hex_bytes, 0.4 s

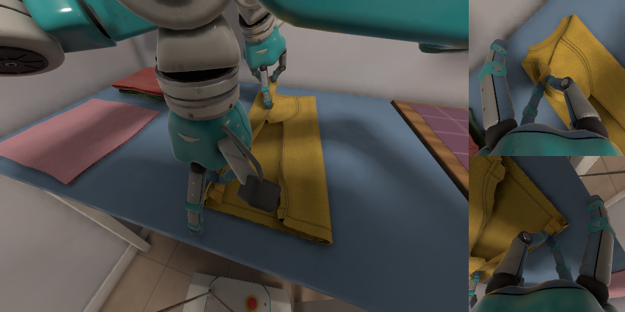R -23 188 139, 2 100 9, -96 0 29, 0, tips 0 -7 123, 76 0 121, 0 6 125, -75 0 122. L 91 148 416, 37 82 45, 92 -26 -29, 0, tips 0 5 124, 76 0 122, 0 -9 126, -75 0 122. Base. Head 9 46. Camera 1029, 0 72 70, 100 0 0

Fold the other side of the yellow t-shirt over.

8087D482B800800800FFF8008008008008008008008008008008008007BA89287679E79F7B9FFF800800800800800800800800800800800800800800800800800
